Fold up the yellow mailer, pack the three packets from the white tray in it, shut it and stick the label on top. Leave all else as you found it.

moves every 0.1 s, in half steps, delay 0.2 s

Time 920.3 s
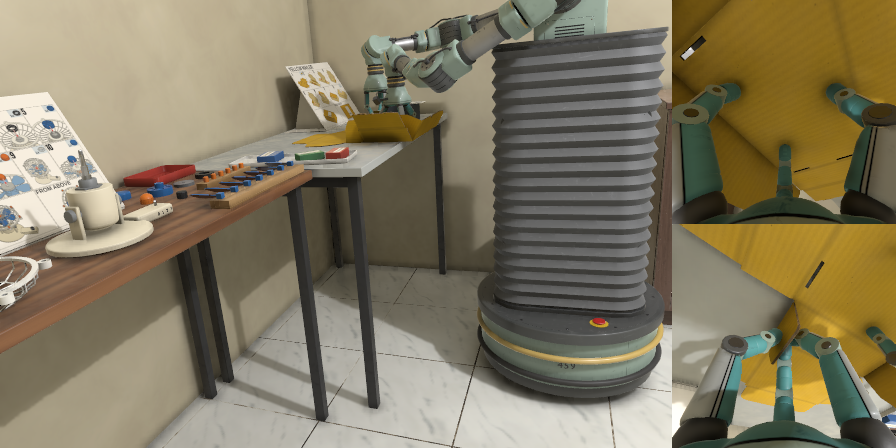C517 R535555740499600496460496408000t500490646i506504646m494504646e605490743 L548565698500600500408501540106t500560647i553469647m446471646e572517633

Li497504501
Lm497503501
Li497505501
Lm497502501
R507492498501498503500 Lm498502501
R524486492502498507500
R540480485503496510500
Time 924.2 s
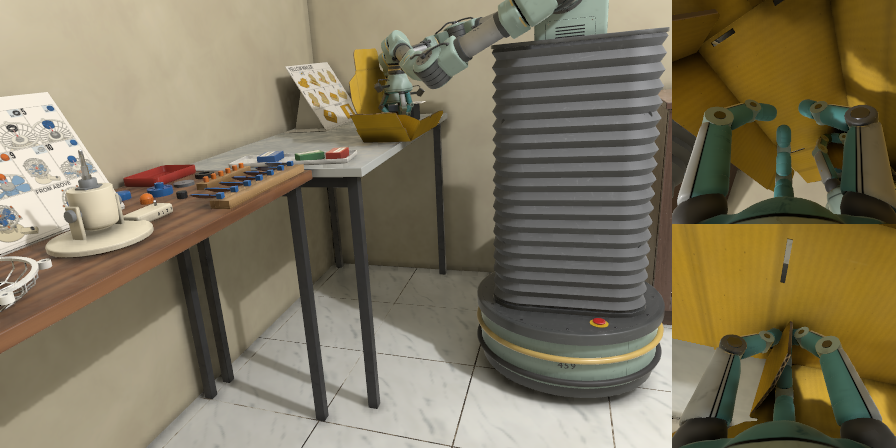C517 R551565729505600507432508428000t500489645i507503645m497503645e612493750 L550549696499600505404498528061t500542646i532481645m468481646e566511628

Li504498500m496498500
hold
hold
R500500500500500500500
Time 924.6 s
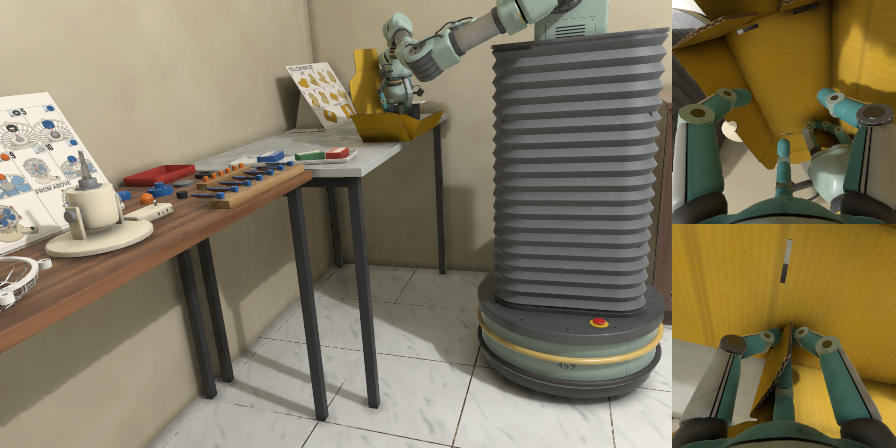C517 R551565729505600507432508428000t500489645i507503645m497503645e612493750 L550542694499600509401497517083t500550647i543475646m457475647e562508624

hold
hold
hold
hold
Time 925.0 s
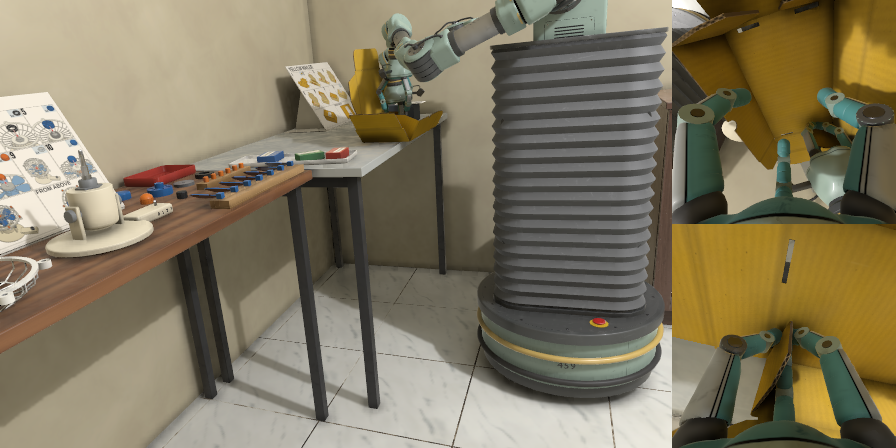C517 R551565729504600507432508427000t500489646i507503646m497503645e613492751 L549542694499600509401498517084t500550647i543475646m457475647e562508624

R510520497498500493500 L509472486506488502500
R513534494498500489500t500520488i476487481m522486481 L509452471510472502500
R513536494498502489500t500528481i467481469m531481468 L498436433520452499500
Rt500528480i467481468 L483438393526434495500e452486368
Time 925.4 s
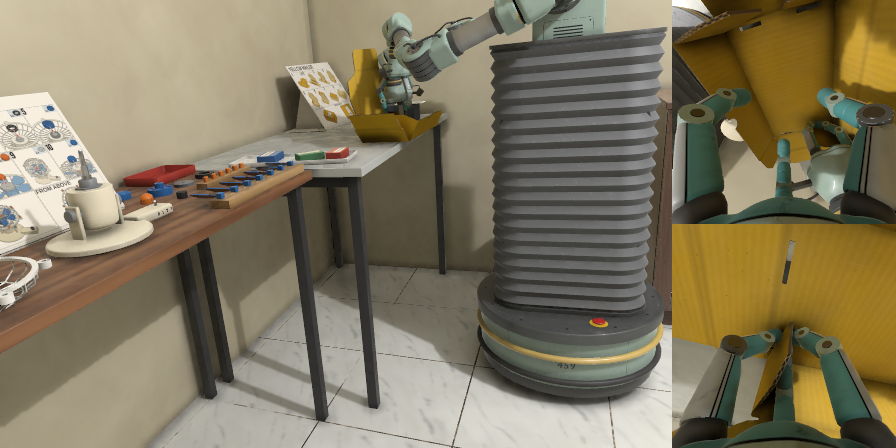C517 R551565729505600507432508427000t500490645i506503645m496504645e612492750 L551539693497599511401496511084t500550647i543475646m457475647e560506621

Rm531481468 L470442365530424488500e456494334
L468444353534420485500e470498320
L469450351535420481500e487502315
L470462354536420479500e507514319
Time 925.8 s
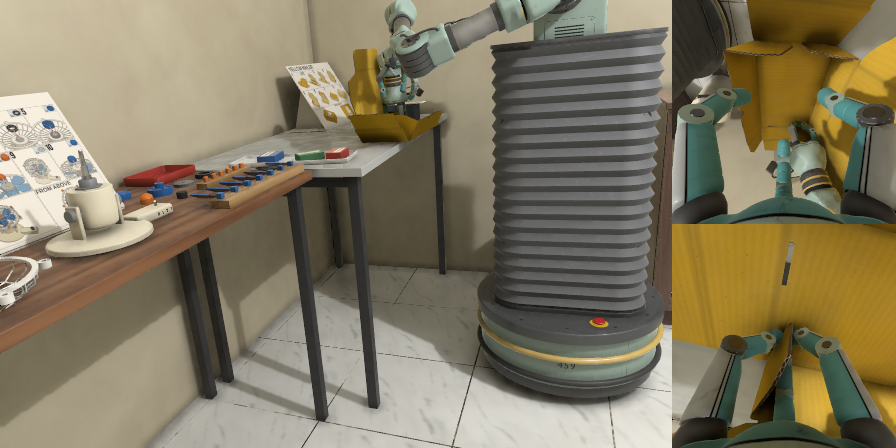C517 R551565729506600507431509428000t500491645i506503645m496503645e612492750 L547529675494597525404501473084t500550647i543475646m457475647e552504597

L472504361535422475500e536548326
L473550370535424470500e569584336
R512534496497500490500 L473586374536426469500e599606347
L474600377536428467500e619606355
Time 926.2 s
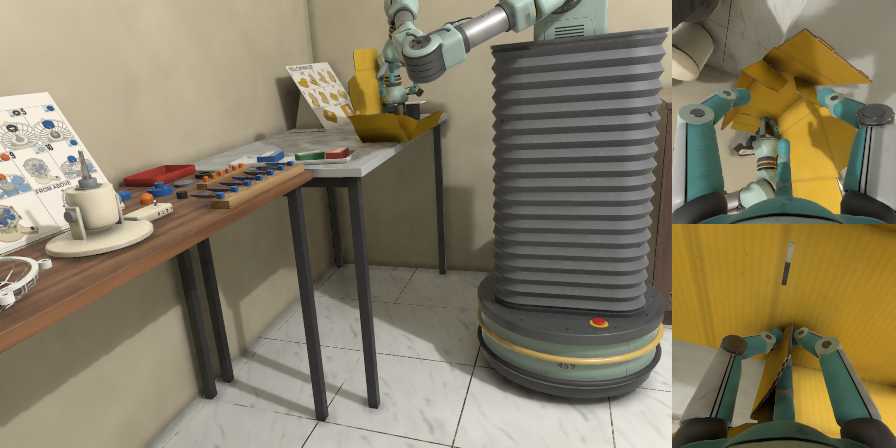C517 R551565729505600507431509428000t500491645i506503644m496503645e612493750 L542528652491591542426522436084t500550647i543475646m457475647e557510568

L474604377537428465500e632594366
L476598384534432466500e632578383
L481570416524452477500
L490538453513474488500
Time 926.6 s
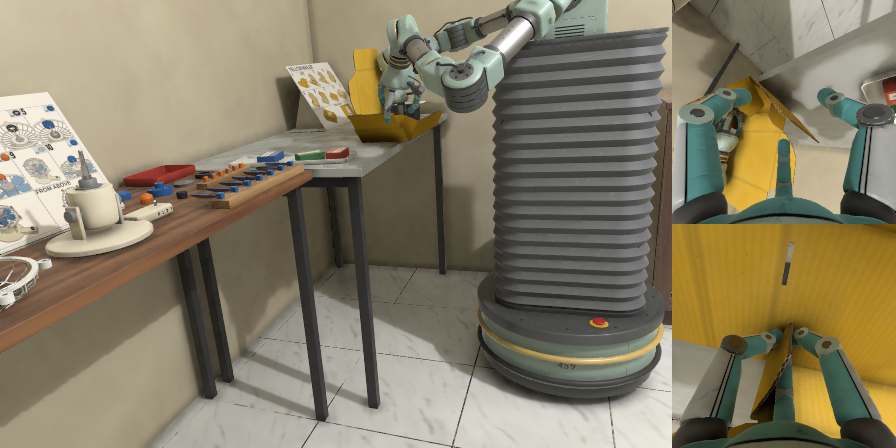C517 R551565729506600507432509428000t500491645i506503644m496503645e612493750 L538544632489582556463549421084t500550647i543475646m457475647e577526545

hold
hold
L501500503
hold
